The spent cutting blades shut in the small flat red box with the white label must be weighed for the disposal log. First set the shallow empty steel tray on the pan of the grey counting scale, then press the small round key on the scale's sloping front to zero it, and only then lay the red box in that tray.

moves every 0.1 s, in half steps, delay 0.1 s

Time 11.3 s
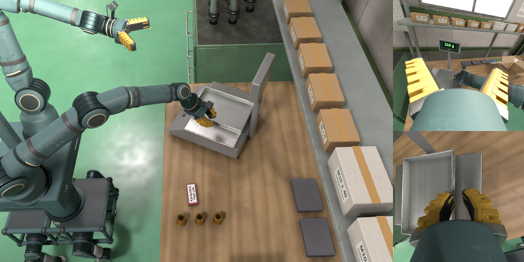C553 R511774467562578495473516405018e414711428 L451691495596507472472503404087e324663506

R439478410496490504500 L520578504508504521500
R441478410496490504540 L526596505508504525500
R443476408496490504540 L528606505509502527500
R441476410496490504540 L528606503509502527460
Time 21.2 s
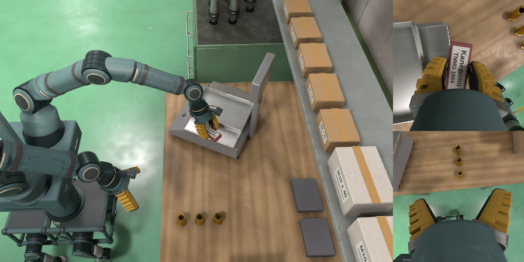C553 R450749376557582504507500400087e353663358 L512775457535589472438499422038e415701466

L537500598502462500500
L535500596502462500500
L531500592500464498500
L528504583500466498500
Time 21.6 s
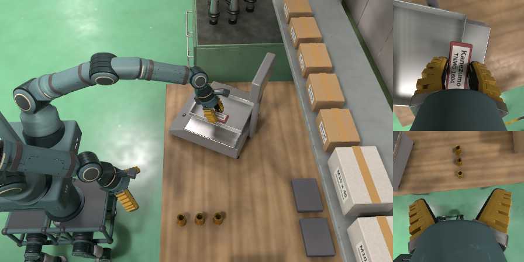C553 R450749376557582504507500400087e353663358 L519774477541590483462500408038e419707471

L525514569500474498500
L521526554500484500500
L512540537500492500500
L506548523
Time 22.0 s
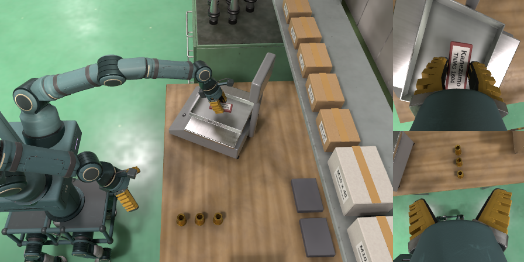C553 R450749376557582504507500400087e353663358 L524778491543589490478500403038e423714476

L503542508
L502530502
L500514500
hold
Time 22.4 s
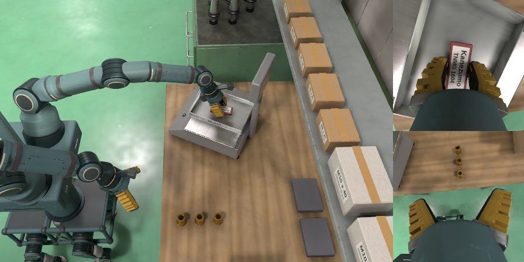C553 R450749376557582504507500400087e353663358 L525787493544589490478500402038e424720478

hold
L500502500
L500502500500500500522
hold
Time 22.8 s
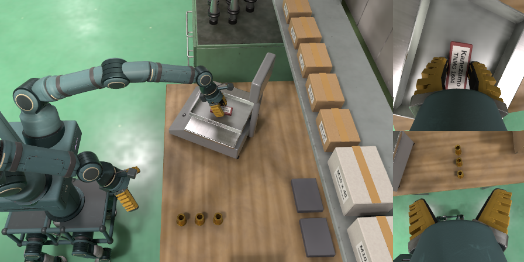C553 R450749376557582504507500400087e353663358 L525787493544589490478500402038e425720478

hold
hold
hold
hold
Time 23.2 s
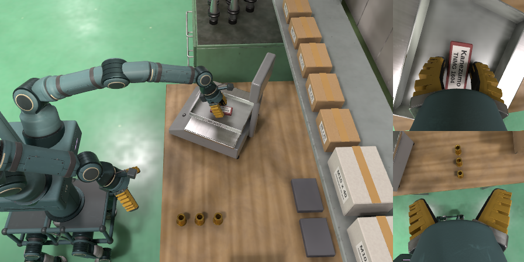C553 R450749376557582504507500400087e353663358 L525787493544589490478500402058e425720478

L500496500
L496478500
L488456499
L474434497
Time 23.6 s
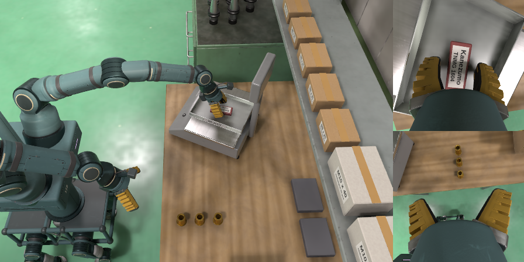C553 R450749376557582504507500400087e353663358 L524784493544589490478500402059e424719478

L458424496500500498528
L440430494499500494500
L424440494497500490500
L414450492497500488500
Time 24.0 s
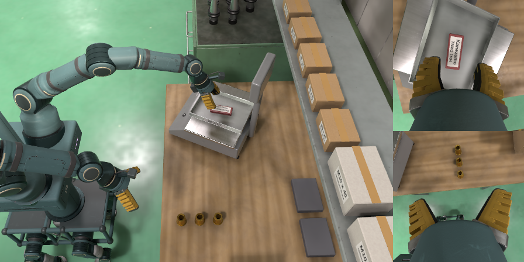C553 R450749376557582504507500400087e353663358 L514769492547588490478500402062e416701476

L410452491497500488500
L414456492499500490500
L422460494499500492500
L438470496499500494500
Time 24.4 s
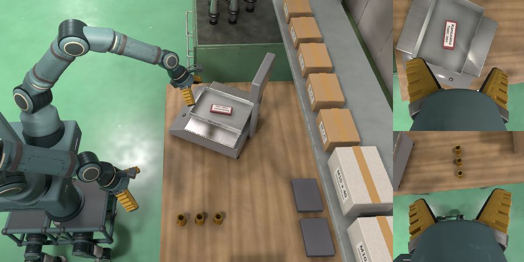C553 R450749376557582504507500400087e353663358 L495759490555583488478501402087e398680478

L456478498498500496500
L478490498
hold
hold
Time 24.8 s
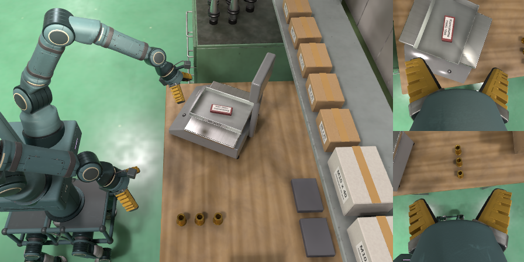C553 R450749376557582504507500400087e353663358 L487755490557581488478500402087e388673482

hold
hold
hold
hold
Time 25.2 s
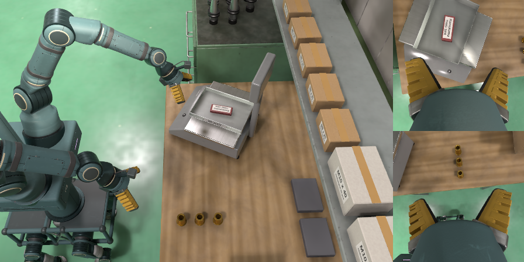C553 R450749376557582504507500400087e353663358 L487756490557581488478500402087e388673482

hold
hold
hold
hold
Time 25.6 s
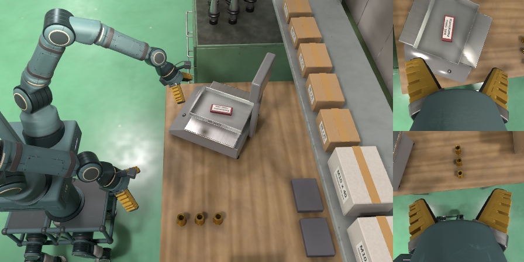C553 R450749376557582504507500400087e353663358 L487756490557581488478500402087e388673482

done
